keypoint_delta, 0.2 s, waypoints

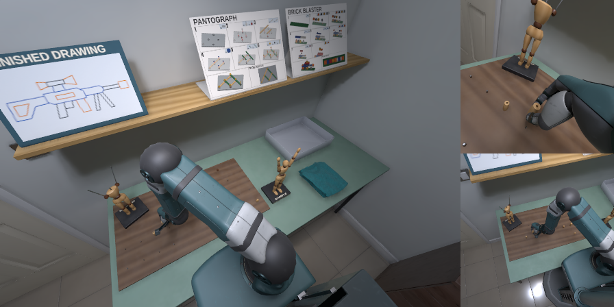R -332 864 338, -22 96 -17, -62 -1 79, 4, tips 16 33 124, 16 60 125, 6 44 68. Base. Head -28 47. Camera 947, 0 73 68, 100 0 0

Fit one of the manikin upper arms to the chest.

R466455500507503507510503498t501509497i501492498m500500498 B500500500
